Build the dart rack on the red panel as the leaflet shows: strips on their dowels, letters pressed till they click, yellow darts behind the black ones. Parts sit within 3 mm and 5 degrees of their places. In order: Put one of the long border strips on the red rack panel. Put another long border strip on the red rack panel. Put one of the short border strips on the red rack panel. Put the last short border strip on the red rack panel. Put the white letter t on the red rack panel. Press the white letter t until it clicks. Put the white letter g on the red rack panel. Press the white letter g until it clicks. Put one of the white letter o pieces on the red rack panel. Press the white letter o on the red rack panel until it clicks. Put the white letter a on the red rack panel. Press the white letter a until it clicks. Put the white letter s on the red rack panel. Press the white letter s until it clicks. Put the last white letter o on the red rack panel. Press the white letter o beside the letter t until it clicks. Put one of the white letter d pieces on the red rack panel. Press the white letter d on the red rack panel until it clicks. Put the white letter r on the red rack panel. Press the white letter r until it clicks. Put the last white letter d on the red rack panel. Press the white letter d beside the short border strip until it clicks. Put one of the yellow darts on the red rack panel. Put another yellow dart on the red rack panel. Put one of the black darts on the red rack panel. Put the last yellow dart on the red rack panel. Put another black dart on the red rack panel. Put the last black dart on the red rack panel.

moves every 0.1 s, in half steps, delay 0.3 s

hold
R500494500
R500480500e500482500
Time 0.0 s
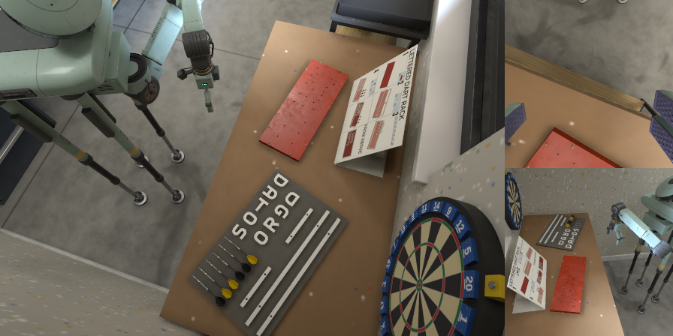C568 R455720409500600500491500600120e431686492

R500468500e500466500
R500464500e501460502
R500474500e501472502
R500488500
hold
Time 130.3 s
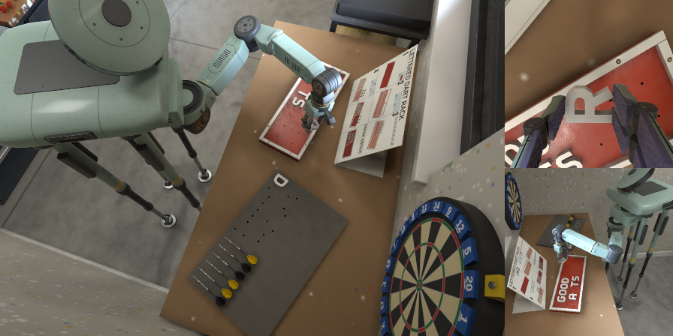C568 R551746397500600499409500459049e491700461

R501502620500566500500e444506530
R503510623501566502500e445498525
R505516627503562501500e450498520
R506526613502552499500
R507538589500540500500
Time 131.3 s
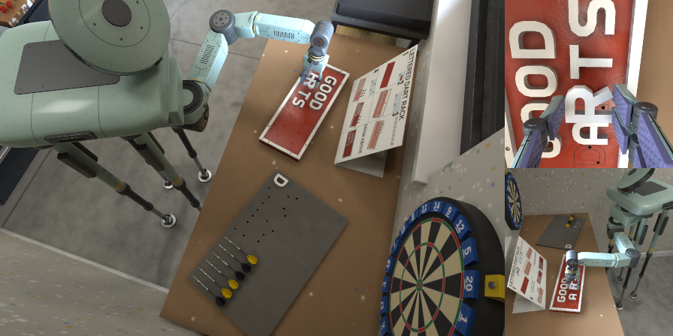C568 R553755451500600500414500551049e467706475

hold
hold
R500508500
R500516500
R500520500
R500518500
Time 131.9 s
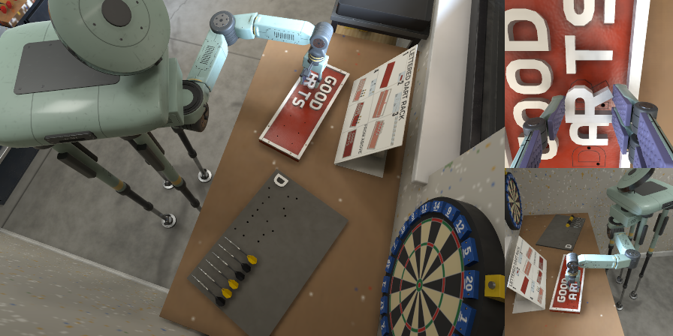C568 R554757453500600500414500552049e467707475

R499514498
R500510500500500500510
R500508500500500500506
hold
R500500500
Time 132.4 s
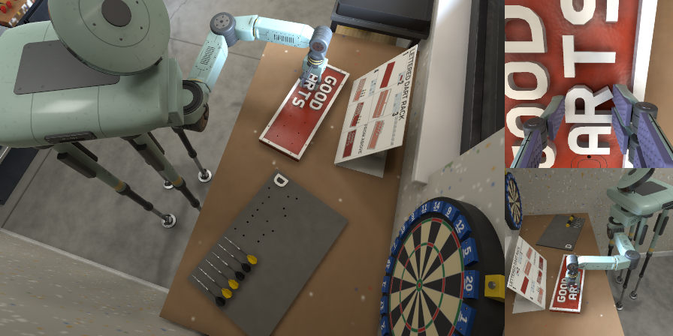C568 R554761452500600500414500552049e467709476

R501498502
R500490500
R500480500
R500484500
hold
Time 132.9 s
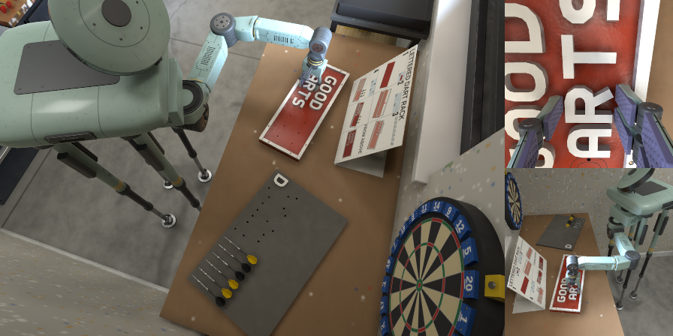C568 R554762453500600500414500552055e467709476

hold
R500500500500500500479
hold
hold
hold
hold
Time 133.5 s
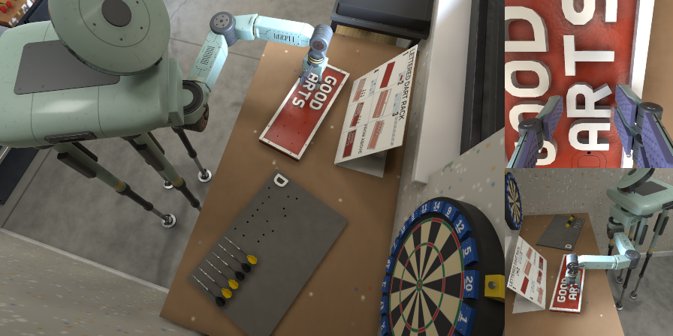C568 R554759453500600500414500552055e467708476

hold
hold
R500506500
R500512500
R500520500
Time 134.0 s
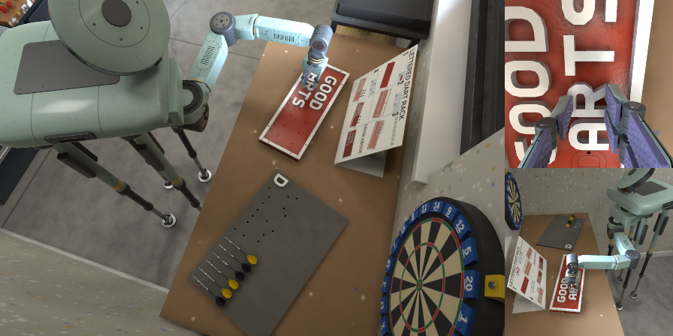C568 R554759453500600500414500552034e467708476

R500524500
hold
R500524500
hold
hold
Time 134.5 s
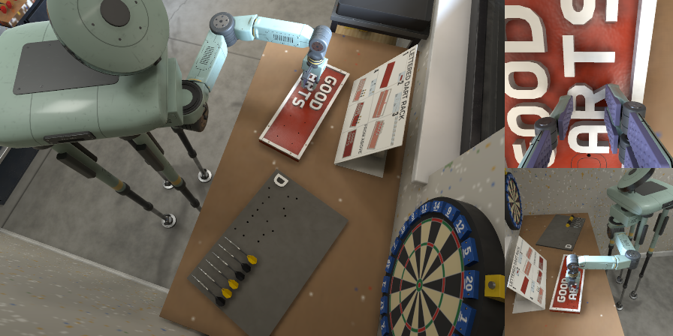C568 R554760453501600501414500552034e467709476

R500504500
R498482496499500503521
R493458474
R483444448500502500500
R473460417
R467482393500504500500
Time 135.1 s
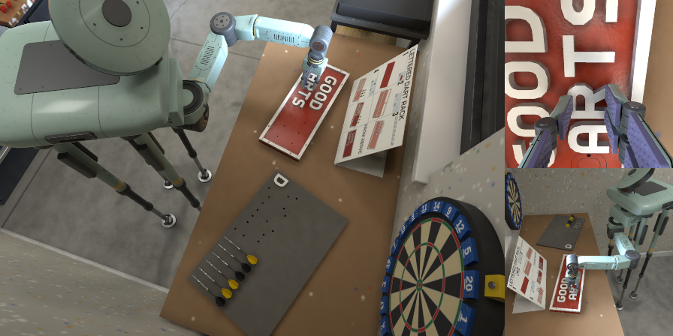C568 R554759452500600500414500552035e467708475

R462494380
R461498378500504500500
R461500378498504501500
R460500376498506501500
R462500380498506501500
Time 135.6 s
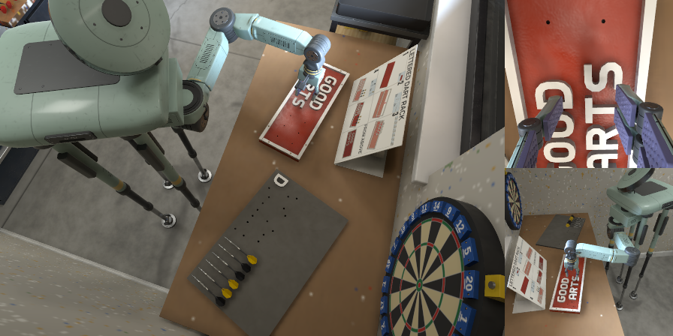C568 R546751430500600501416500554055e469702474

R461500378498506501500
R460500376498506501500
R463500377
R463500377498504501500
R462500380498506501500
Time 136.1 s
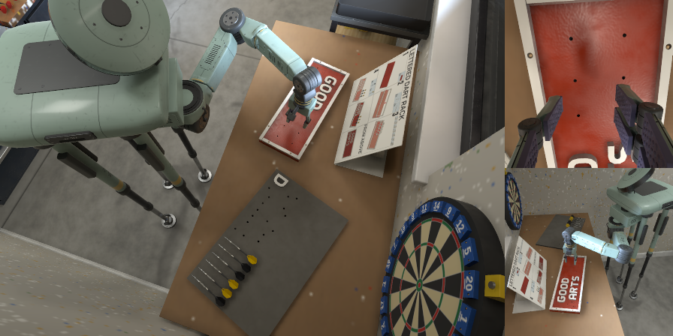C568 R536751398500600501418500557055e480698468

R462502380
R464506383497504499500
R467514397
R472522411498502501500
R481526435498502501500
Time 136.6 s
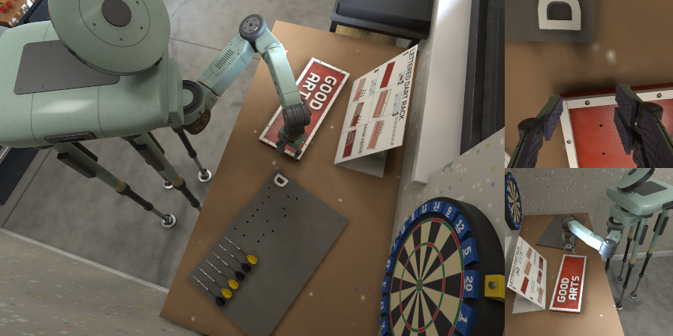C568 R526751365500600501421499561055e499692451

R487528455
R493518479
hold
hold
R500514500
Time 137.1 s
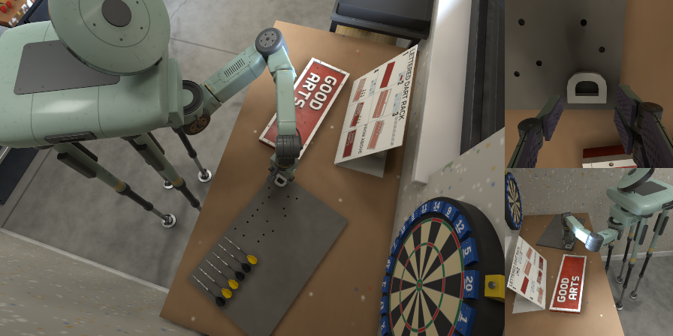C568 R519757345500600501422499562055e511690434

R501528497
R499530498
R500522500
R500514500
R500508500
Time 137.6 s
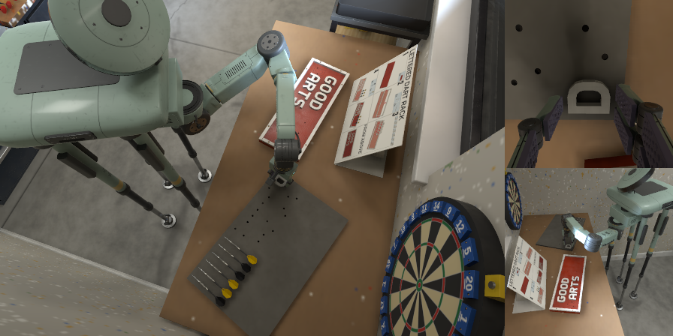C568 R519759344500600500422500562055e512692434

R500504500
hold
R500500500500500500480
hold
hold
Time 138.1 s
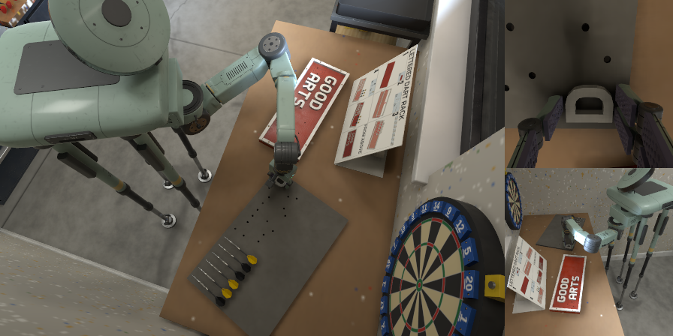C568 R519764344500600500422500562055e513693434

hold
hold
hold
hold
hold
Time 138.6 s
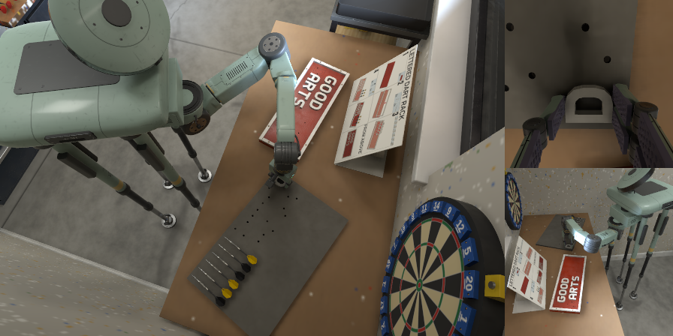C568 R519764344500600500422500562049e513693434

hold
hold
R500480500
R501456502
R505436513
R512426530e486506528
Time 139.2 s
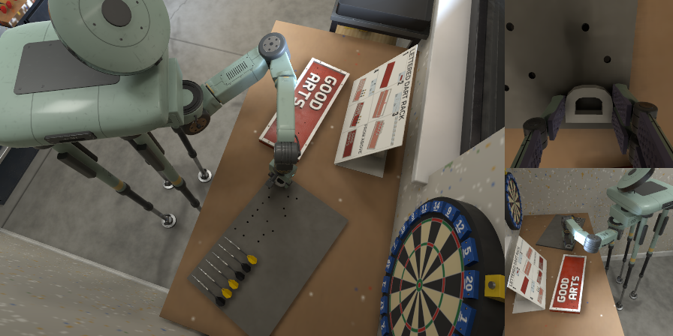C568 R519763344500600500422500562049e513693434

R525438566500498500500e473526555
R536460601
R543482618501496502500e430506585
R544494624503496501500e426506581
R543500622502496499500e429514570
